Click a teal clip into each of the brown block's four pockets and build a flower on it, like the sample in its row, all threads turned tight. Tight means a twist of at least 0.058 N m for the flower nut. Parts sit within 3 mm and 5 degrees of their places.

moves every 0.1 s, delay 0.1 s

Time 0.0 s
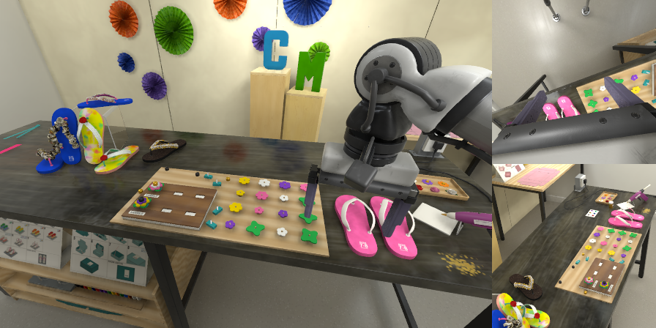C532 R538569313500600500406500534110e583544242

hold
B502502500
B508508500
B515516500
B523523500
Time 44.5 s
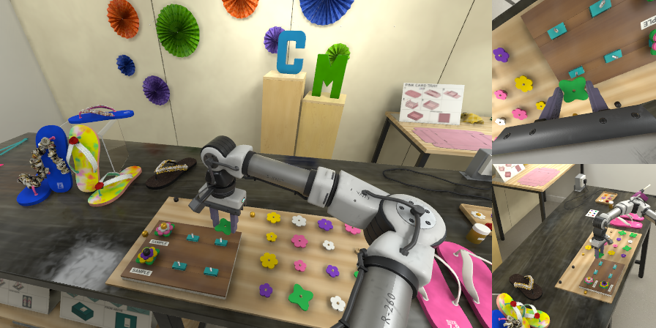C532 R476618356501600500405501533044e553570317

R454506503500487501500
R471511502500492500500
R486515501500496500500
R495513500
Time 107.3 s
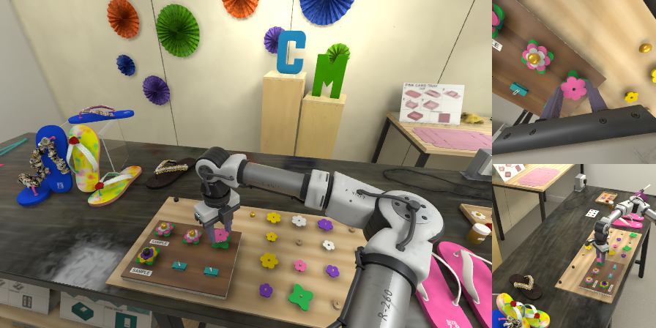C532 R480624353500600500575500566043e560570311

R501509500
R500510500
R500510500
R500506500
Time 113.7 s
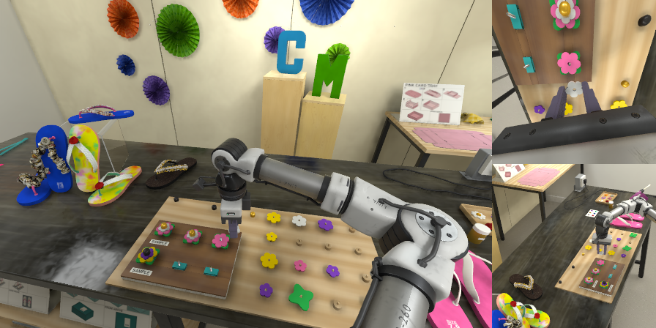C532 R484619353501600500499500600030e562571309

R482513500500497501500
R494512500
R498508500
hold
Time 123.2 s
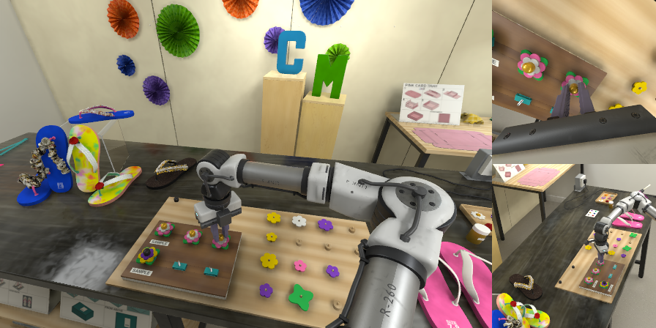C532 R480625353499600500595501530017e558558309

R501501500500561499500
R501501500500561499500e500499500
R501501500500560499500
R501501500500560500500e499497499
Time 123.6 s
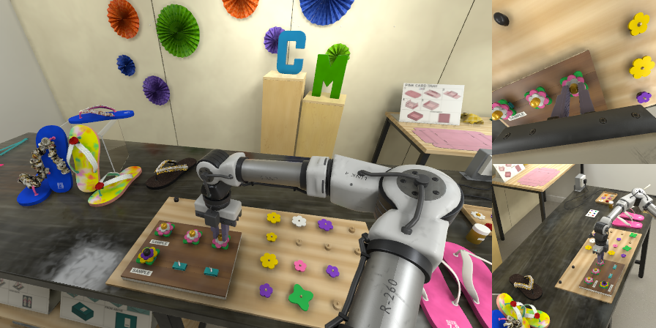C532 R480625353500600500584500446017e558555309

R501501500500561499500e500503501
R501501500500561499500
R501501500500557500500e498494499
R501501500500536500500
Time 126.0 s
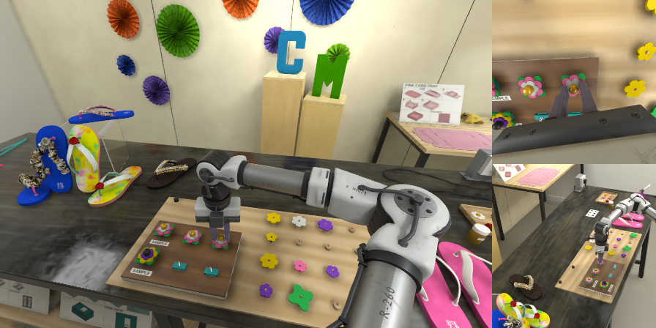C532 R480625353500600500598500521023e560566311

R500500500500439500500
R499500500500439500500e500515503
R500500500500438500500
R500500500499438500500
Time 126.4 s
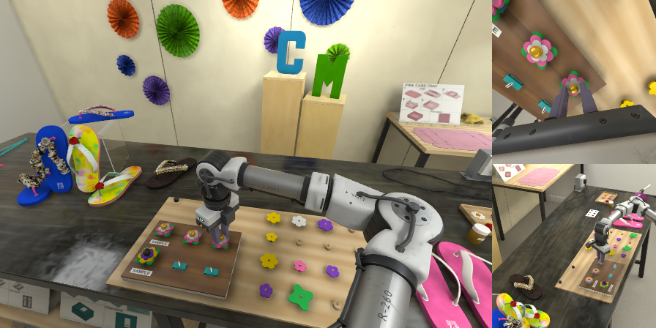C532 R480625353500600500545500589023e560571311

R500500500499439500500
R499500500500439500500
R500500500500439500500
R500500500500439500500
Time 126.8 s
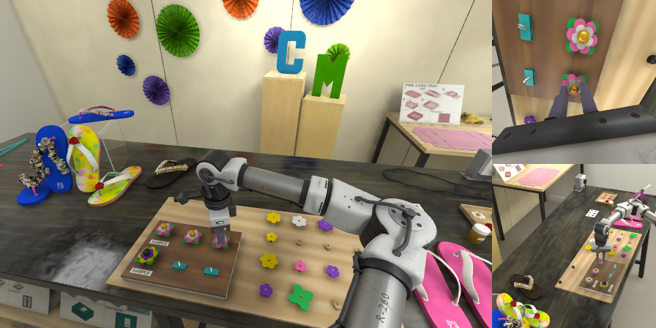C532 R480625353500600500460500592023e560574312

R500500500500439500500
R500500500500439500500
R500500500499439500500e499511502
R500500500499439500500
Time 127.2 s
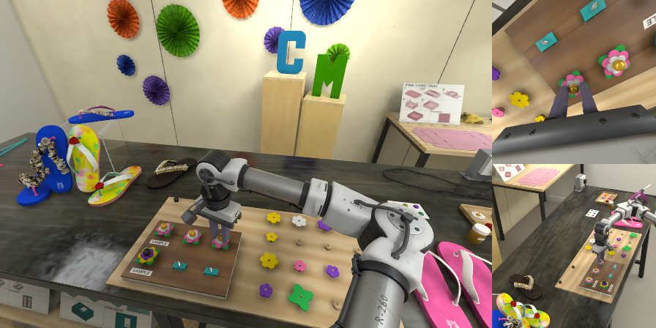C532 R480625353500600500404500527023e560578313

R500501500500439500500
R500500500500439500500
R500500500500439500500
R500500500500442500490
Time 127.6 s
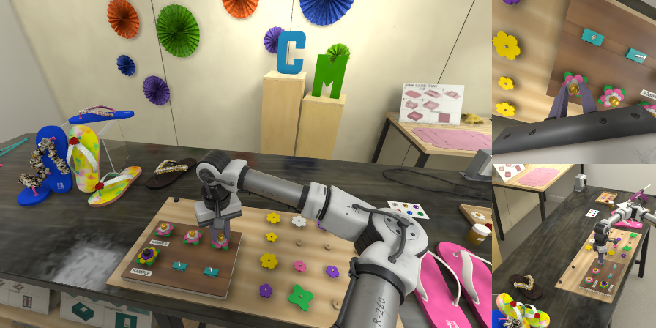C532 R480625353500600500418500443023e559580313

R500500500500463500500
R500500500500486500500
hold
hold
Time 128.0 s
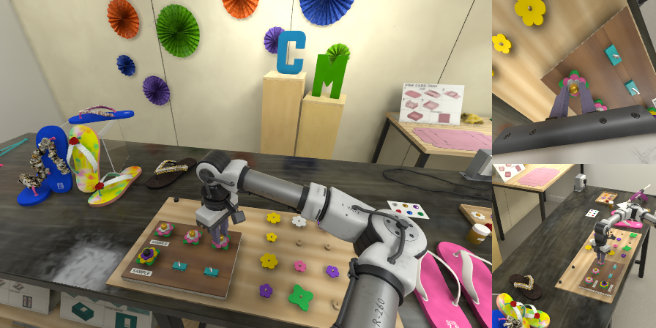C532 R480625353500600500441500420017e559581313

hold
hold
R500500500500500500495
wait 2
R500500500500525500500
R500500500500550500500e500499500
R500500500500561500500
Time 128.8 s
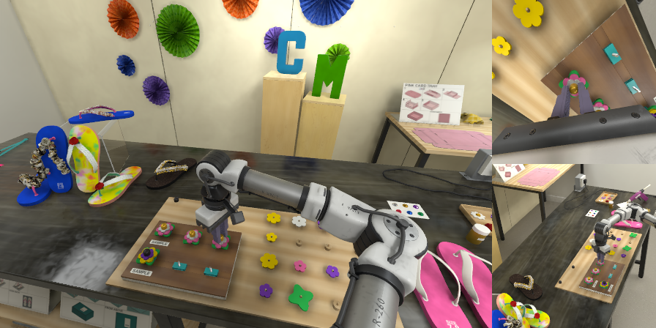C532 R480625353500600500423500436016e559580313

R500500500500561500500
R500500500500562500500
R500500500500562500500
R500500500500562499500
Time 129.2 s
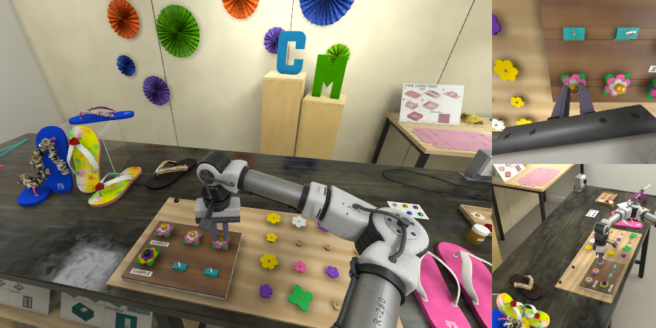C532 R480626353500600500402500519016e560578312

R500500500500562499500
R500500500500562500500
R500500500501563500500
R500500500500563500500
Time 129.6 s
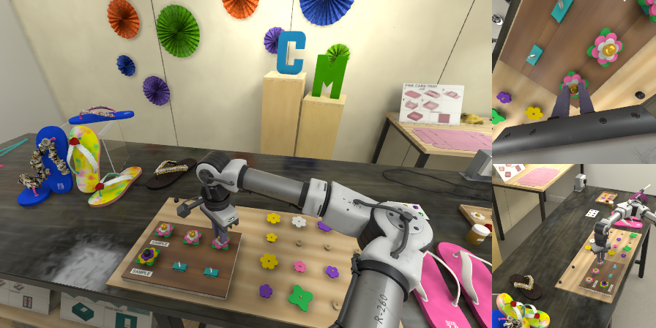C532 R480626353500600500453500588016e560575312

R500500500500562500500e500495499
R500500500500562500500
R500500500500562499500
R500500500500562500500
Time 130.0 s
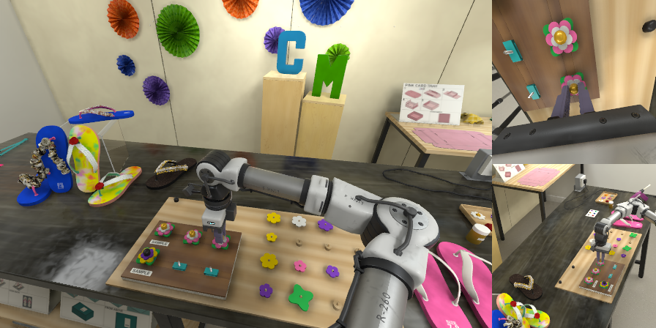C532 R480625353500600500540500592016e560571311

R500500500500562500500
R500500500500562500500
R500500500500562499500
R501500500500562499500e499490498
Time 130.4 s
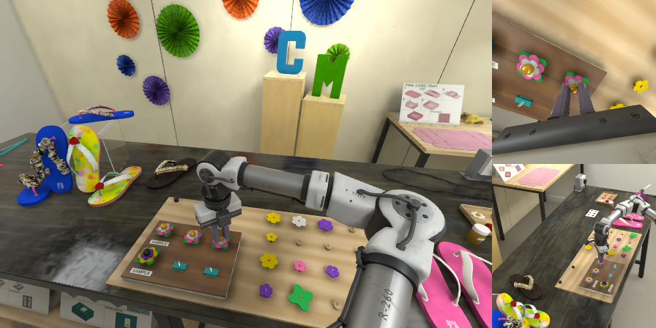C532 R480625353500600500597500526016e559566311

R501500500500562500500
R501500500501562500500
R501501500500562499500
R501501500500563499500
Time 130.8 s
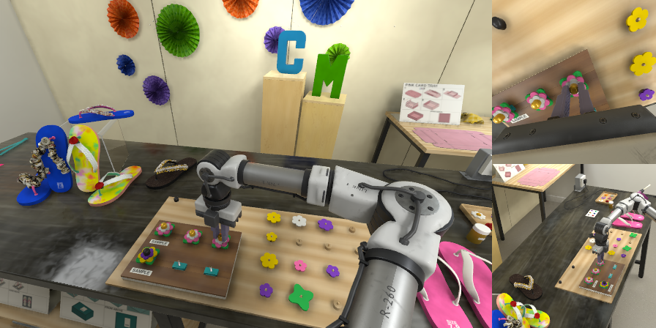C532 R480625353500600500581500441016e559561310

R501501500500563500500
R501501500500562500500e497486497
R501500500500558499510
R501500500500537499507
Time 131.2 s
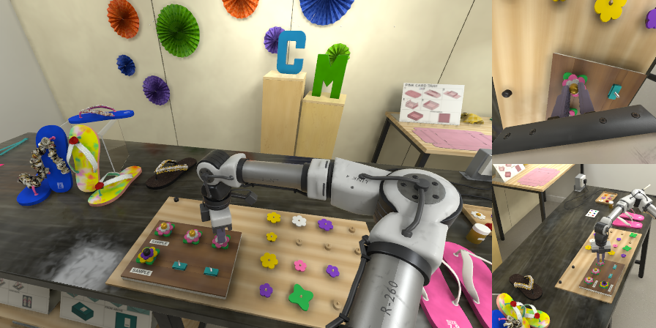C532 R480625353499600500504500400016e557554308

R501500500500515499500
hold
hold
R500500500500499500500
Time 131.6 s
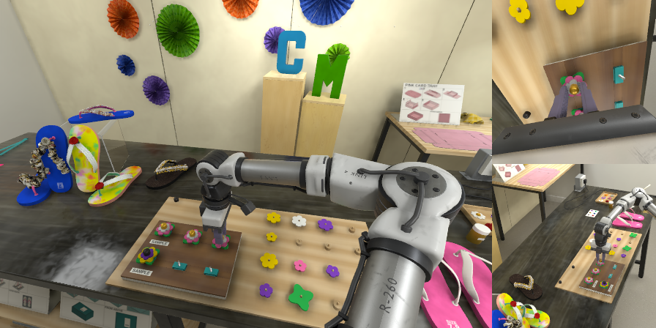C532 R480625353500600500481500402023e557553308

hold
hold
R500500500500475500500
R499500500500450500500
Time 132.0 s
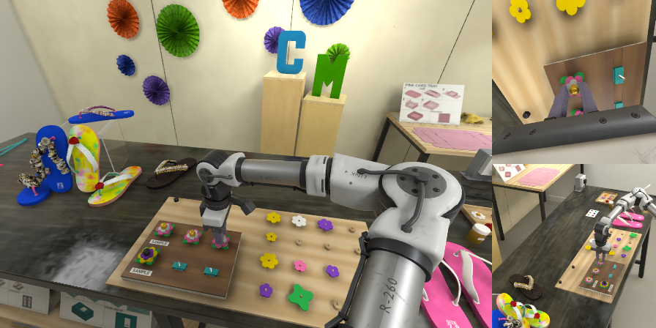C532 R480625353500600500485500401023e557554308

R499501500500439500500e505519504
R500501500500438500500
R500500500500438500500
R500500500499438500500
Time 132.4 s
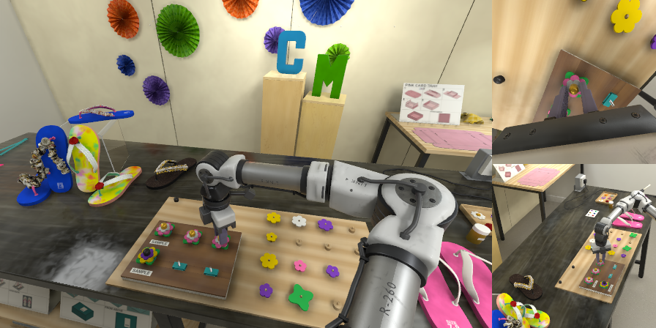C532 R480626353500600500566500425023e559561310

R500500500499438500500
R500500500500438500500
R500500500500438500500
R500500500500437500500e502515502
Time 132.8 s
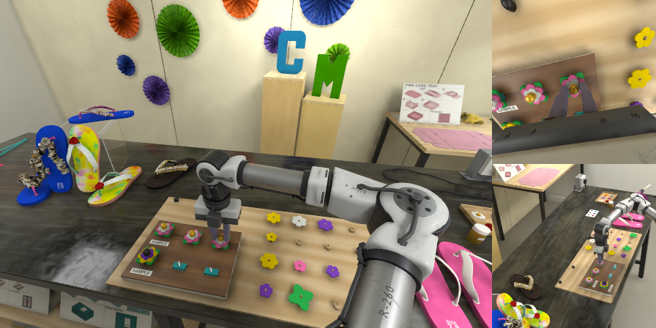C532 R480626353500600500600500504023e559566311

R500500500500437500500
R500501500500438500500
R500500500500438500500
R499500500499438500500
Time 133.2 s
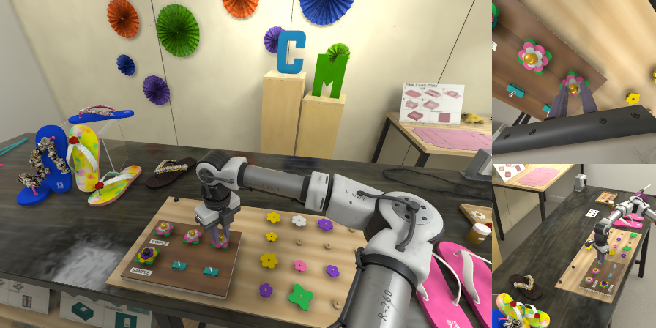C532 R480625353500600501559499581023e560571311

R500500500499438500500
R500500500499438500500
R500500500500438500500
R500500500500438500500e501511501
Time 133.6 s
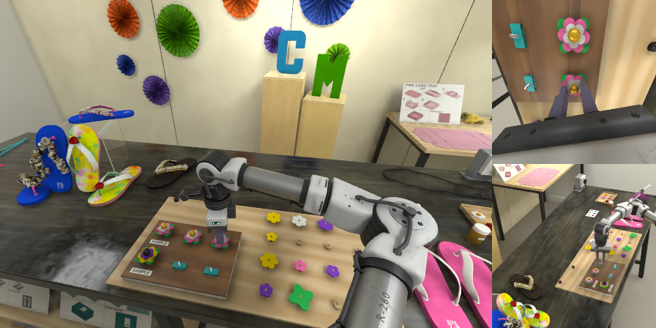C532 R480625353500600500474500596023e560574312

R500500500500438500500
R500500500499438500500
R500500500499438500500
R500500500500438500500
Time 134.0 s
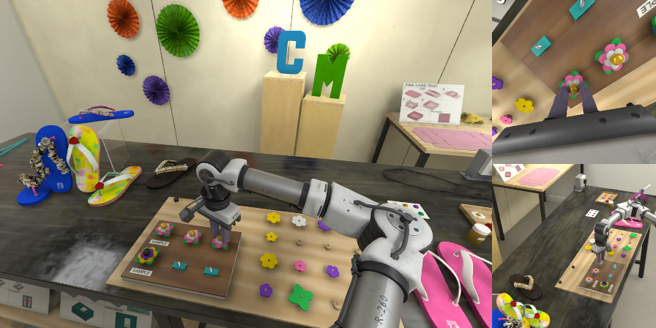C532 R480625353500600500408500540023e560578312

R500500500500438500500
R500500500500438500500
R500500500499438500500e498509502
R500500500499442500489
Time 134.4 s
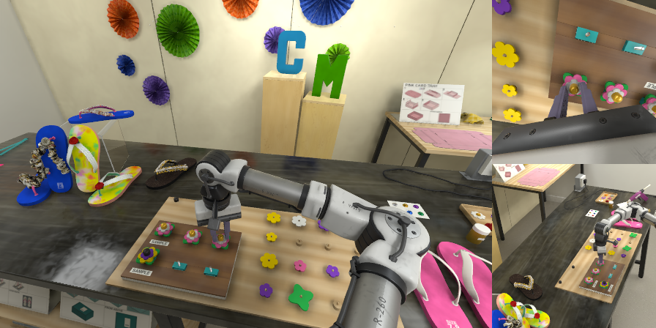C532 R480625353500600500412500453023e559580313

R500501500500462500500
R500500500
hold
hold
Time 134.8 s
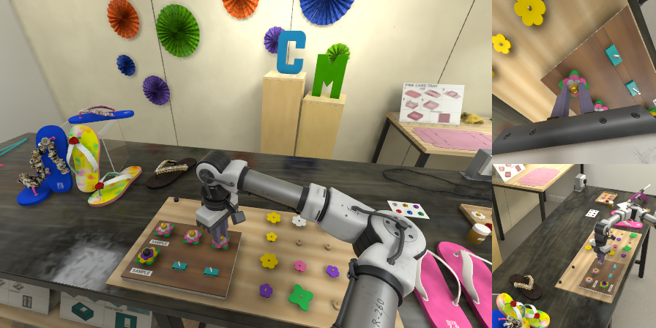C532 R480626353500600500440500420017e559581313

hold
R500500500500500500494
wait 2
R500500500500525500500
R500500500500550500500
R500500500500561500500
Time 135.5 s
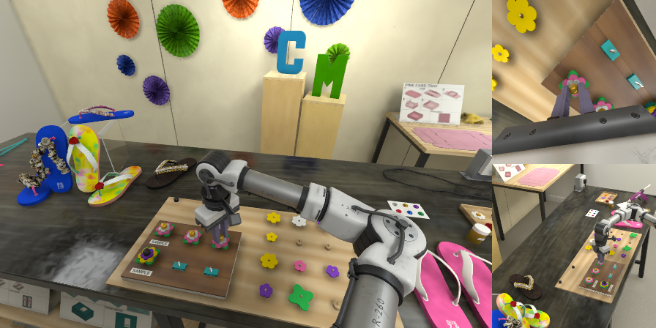C532 R480626353500600500417500444017e559580313

R500500500500562500500
R500500500500562500500
R500500500500562500500e501496499
R500500500501562500500
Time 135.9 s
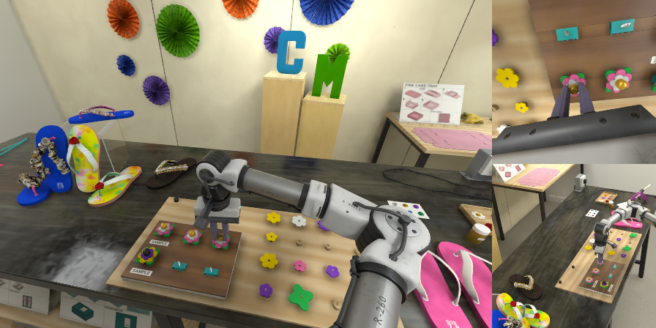C532 R480626353500600500405500530017e560578312

R500500500501562500500
R500500500500562500500
R500500500500562500500
R500500500500562500500
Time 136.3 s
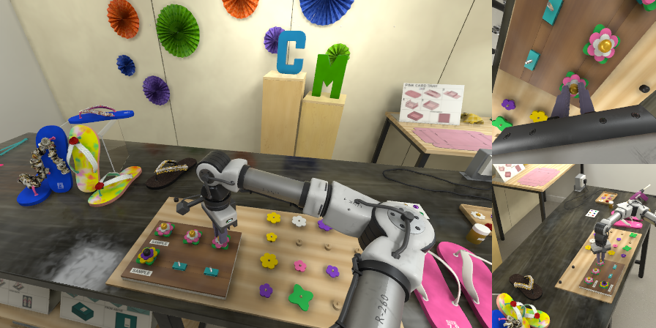C532 R480626353500600500464500593017e560575312

R500500500500562500500e500494499
R500500500500563499500
R500500500500563499500
R500500500500562500500
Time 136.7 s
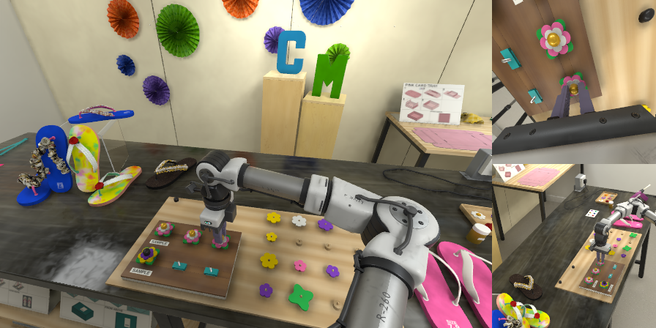C532 R480626353500600500551500586017e560571312

R501500500500562500500
R501500500500562500500e500491498
R500500500500562499500
R500500500500562499500
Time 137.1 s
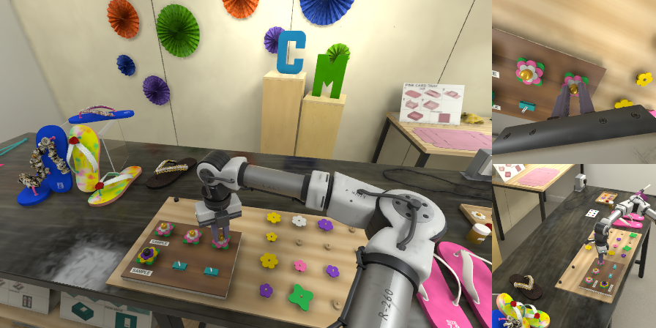C532 R480626353500600500599500515017e559567311

R500500500500562500500
R501500500501562500500e500490497
R501500500500562500500
R501500500500562500500
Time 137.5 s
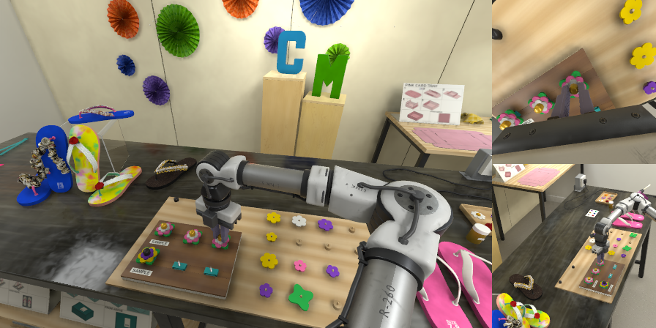C532 R480626353500600500573500432017e559562310

R501500500500562500500
R501500500500563499500
R501500500500559499510
R501500500500537499507
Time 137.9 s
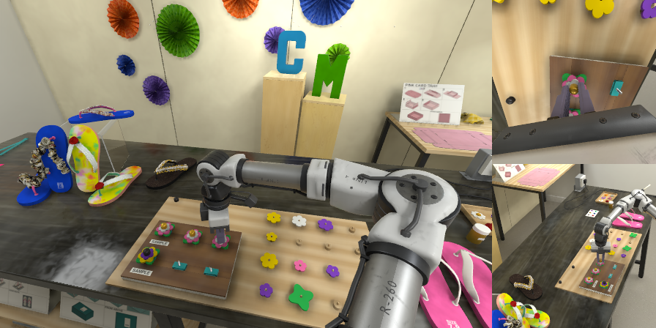C532 R480626353500600500494500400017e557555309

R501500500501514500500
hold
R500500500500500500500
hold
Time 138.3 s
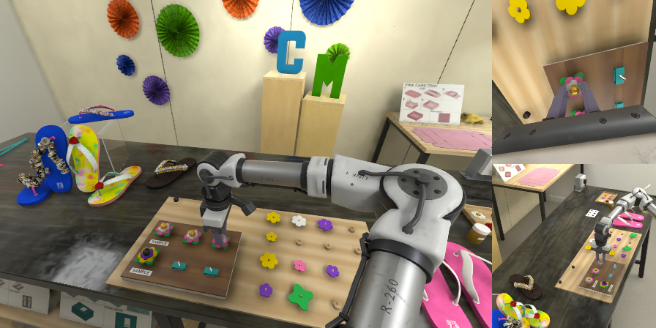C532 R480626353500600500481500402024e557554308

hold
hold
hold
R500500500500475500500e503510502
R500500500500451500500
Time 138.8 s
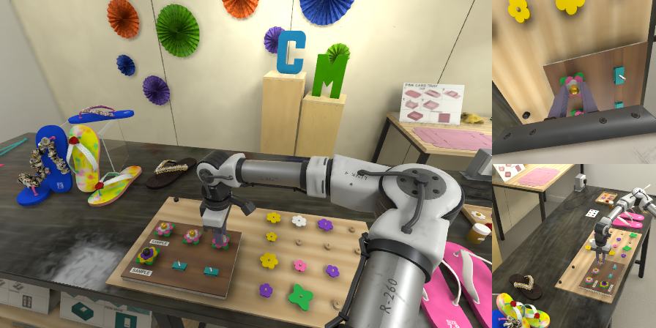C532 R480626353500600500494500400024e558555309

R500500500500440500500
R500500500500440500500
R499500500500439500500
R500500500500439500500
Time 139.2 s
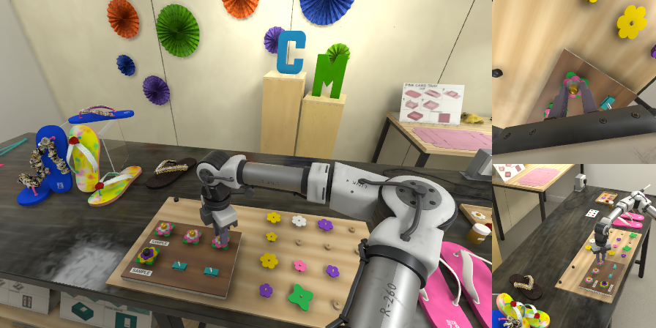C532 R480626353500600500572500431024e559561310

R500500500500439500500e502516503
R500500500500439500500
R500500500500439500500
R500500500500440500500
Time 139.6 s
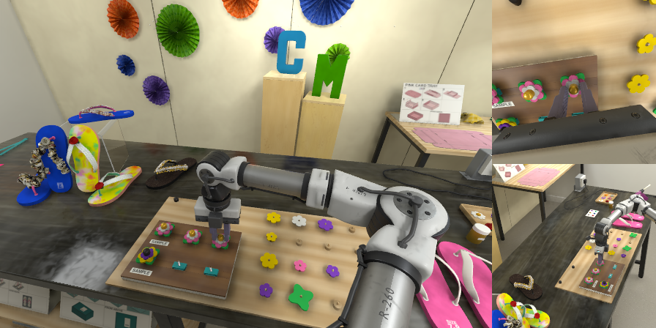C532 R480625353500600500599500512024e560567311

R499500500500440500500
R500500500500439500500
R500500500500439500500
R500500500499439500500
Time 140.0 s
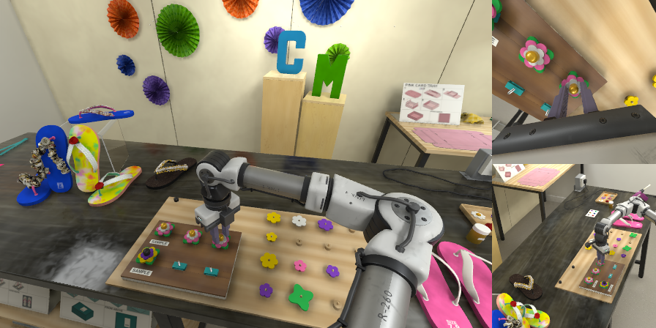C532 R480626353500600500555500584024e560571311

R500500500500439500500e498511503
R500500500500439500500
R500500500500440500500
R500500500500440500500
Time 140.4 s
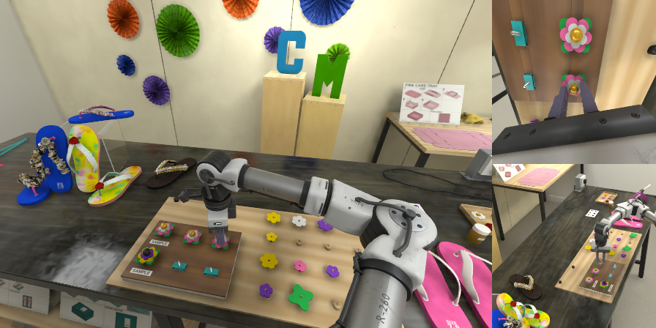C532 R480626353500600500471500596024e560575312

R499500500500439500500
R500500500499439500500e499510502
R500500500499439500500
R500500500500443500489
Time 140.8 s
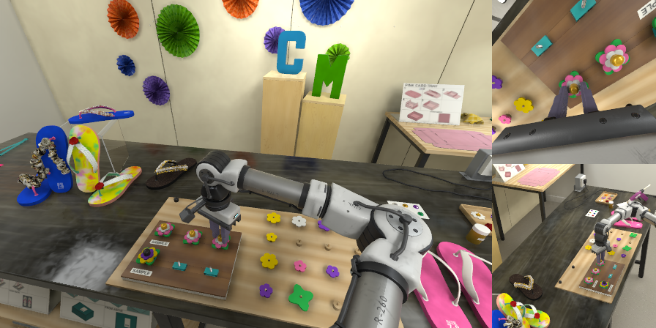C532 R480626353500600500408500539024e560579313

R500500500500464500500
R500500500500486500500
hold
hold
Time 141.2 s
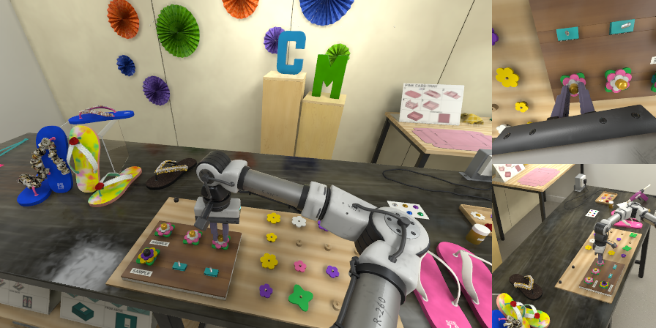C532 R480626353500600500400500507017e560579313

hold
R500500500500500500494
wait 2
R500500500500525500500
R500500500500549500500
R500500500500560500500
R500500500500560500500
